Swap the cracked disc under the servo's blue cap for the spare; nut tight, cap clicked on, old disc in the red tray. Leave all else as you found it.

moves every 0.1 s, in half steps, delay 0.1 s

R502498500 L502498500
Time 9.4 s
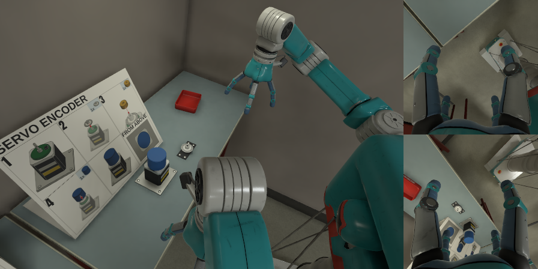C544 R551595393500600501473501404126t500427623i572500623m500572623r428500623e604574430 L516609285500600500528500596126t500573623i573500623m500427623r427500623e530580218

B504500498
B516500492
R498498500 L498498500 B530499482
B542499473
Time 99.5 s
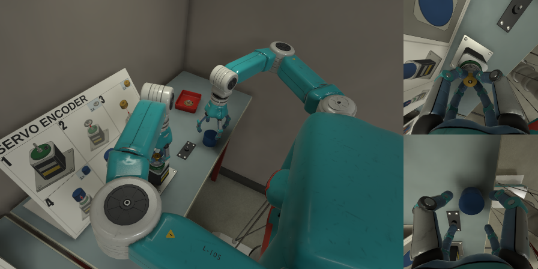C544 R530642405500600500533500406085t500451623i549500623m500549623r451500623e586585451 L485635358500600500580500560016t500514622i516500622m500484623r486500622e484584285

L500496500500616500500
L500496500500616500500
L500496500500616500500
L500496500500616500500
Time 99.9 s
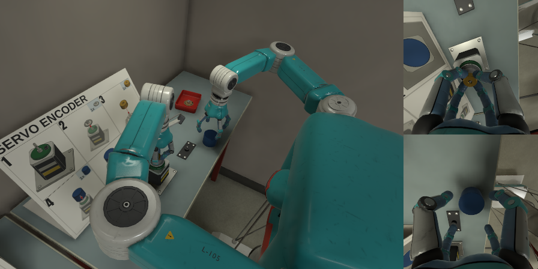C544 R530642405500600500533500406085t500451623i549500623m500549623r451500623e586585451 L485635358500600500598500480016t500514622i516500622m500484623r486500622e484585285

L500496500500616500500
L500496502500616500500
L502496502500616500500
L502496500500608500500
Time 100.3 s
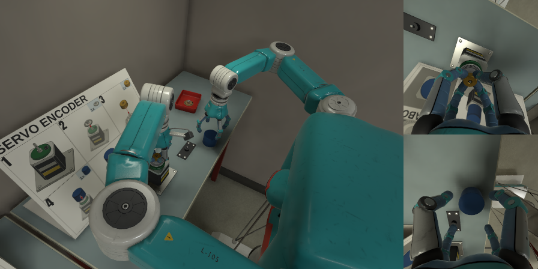C544 R530642405500600500533500406085t500451623i549500623m500549623r451500623e586585451 L485635358500600500558500418016t500514622i516500622m500485623r486500622e484585285

L502496500500568500500
Lt500466471i456500453m500544451r543500452
L502496500500504500500t500470478i460500463m500541462r539500462
Lt500473481i463500468m500539467r537500467
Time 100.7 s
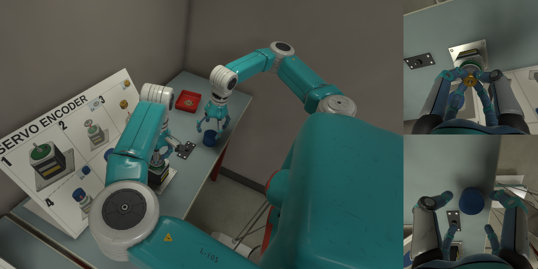C544 R530642405500600500533500406085t500451623i549500623m500549623r451500623e586585451 L485635358500600500510500400016t500514622i516500622m500484623r486500622e483585285

hold
L502496500
hold
Lt500485492i478500487m500523487r522500487
L502496500500498500500t500499500i499500500m500501500r501500500
L502496500500494500500t500501500i501500500m500499500r499500500
L502498500500488500500t500502500i502500500m500498500r498500500
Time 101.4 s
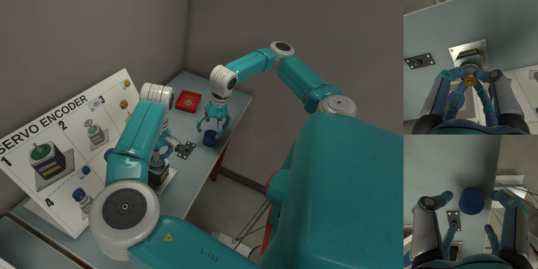C544 R530642405500600500533500406085t500451623i549500623m500549623r451500623e586585451 L485635358500600500511500401020t500516623i517500623m500483624r484500623e484585285

L502498500500476500500t500503499i503500499m500497499r497500499
L502498500500460500500t500506499i506500499m500493499r493500499
L502496500500434500500t500507500i506500500r492500500
L502496498500406500500t500505500i504500500m500495500r494500500
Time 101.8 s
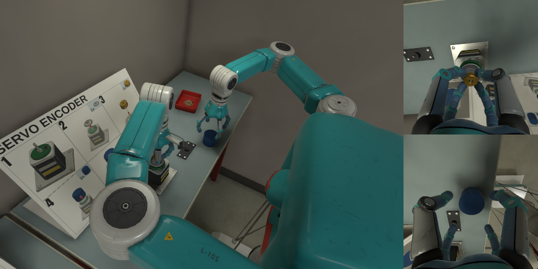C544 R530642405500600500533500406085t500451623i549500623m500549623r451500623e586585451 L485635358500600500534500406029t500521623i521500622m500479623r480500623e484585286

L502498498500388500500t500502500r497500500
L500498498500382500500
L500496500500380502500
L502496500500380502500
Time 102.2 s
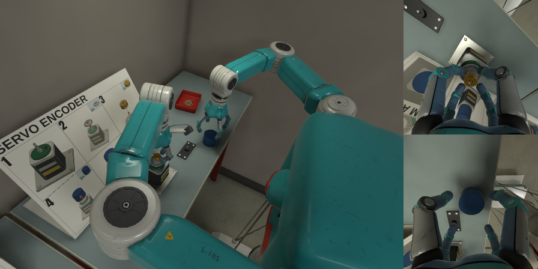C544 R530642405500600500533500406085t500451623i549500623m500549623r451500623e586585451 L485635358500600500592500460035t500524623i524500623m500476623r475500623e484584286

L502498498502380500500
L502498498502380500500
L500498498500378500500
L502496500500380500500
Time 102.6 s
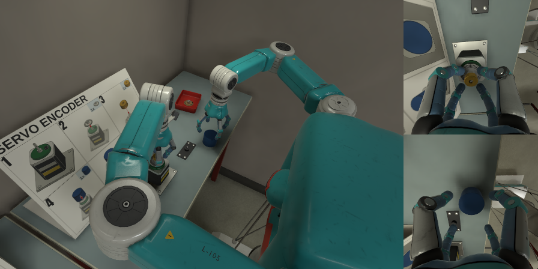C544 R530642405500600500533500406085t500451623i549500623m500549623r451500623e586585451 L485635358500600500589500546035t500524623i524500623m500476623r475500623e484584285

L502496500500380500500
L502496498500380500500
L502498498500380502500
L502498500500380502500
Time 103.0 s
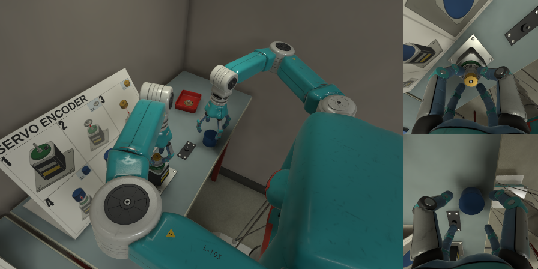C544 R530642405500600500533500406085t500451623i549500623m500549623r451500623e586585451 L485635358500600500520500598035t500524623i524500623m500476623r475500623e484583285

L502496500502380500500
L502496500502380500500
L500496498500380500500
L500498498500380500500
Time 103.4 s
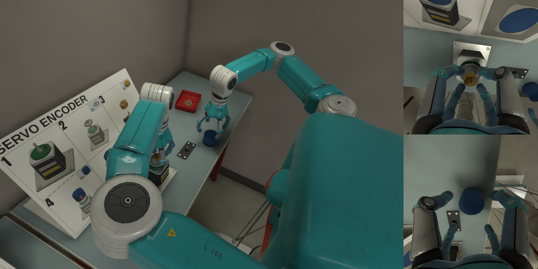C544 R530642405500600500533500406085t500451623i549500623m500549623r451500623e586585451 L485635358500600500437500578035t500524623i524500623m500476623r475500623e484581285

L502498498500380500500
L502496500500380500500
L502496500500378500500
L502498500500378500500
